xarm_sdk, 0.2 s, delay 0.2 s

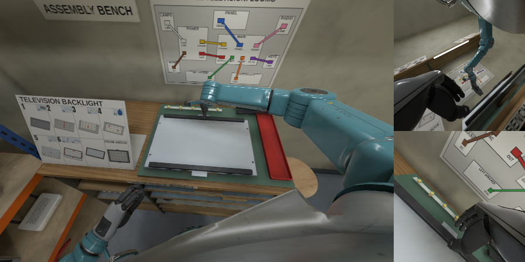R 594 -240 99, 0 0 -100, 92 -39 -1, 31, tips 16 24 124, 21 69 126, 4 70 126. L 302 100 112, 56 -66 -50, -33 38 -87, 20, tips 15 -29 124, 21 -64 125, 4 -64 125. Base. Head -20 52. Camera 113 -25 620, 58 -21 -79, -34 -94 0
right.set_servo_cartesian([593.9, -239.9, 99.2, -179.7, -0.1, 67.3])
right.set_gripper_position(272)
right.move_thumb(15.6, 23.7, 124.4)
right.move_index(21.0, 69.3, 125.8)
right.move_middle(3.9, 69.6, 125.7)
left.set_servo_cartesian([302.3, 99.7, 111.8, -120.0, -0.1, -139.3])
left.set_gripper_position(177)
left.move_thumb(14.9, -29.2, 124.4)
left.move_index(21.1, -64.0, 125.3)
left.move_middle(4.2, -64.4, 125.1)
base.move(0.0, 0.0, 0.0)
head.move(-19.9, 51.9)

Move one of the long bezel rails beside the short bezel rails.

right.set_servo_cartesian([594.6, -234.4, 88.7, -179.8, -0.2, 67.3])
right.set_gripper_position(273)
right.move_thumb(15.7, 23.8, 124.4)
right.move_index(21.0, 69.4, 125.8)
right.move_middle(3.9, 69.3, 125.6)
left.set_servo_cartesian([302.3, 99.4, 111.9, -120.0, -0.1, -139.3])
left.set_gripper_position(179)
left.move_thumb(15.1, -29.0, 124.7)
left.move_index(21.0, -64.2, 125.3)
left.move_middle(4.3, -64.3, 125.7)
base.move(-0.1, 0.1, 0.0)
head.move(-19.8, 51.9)
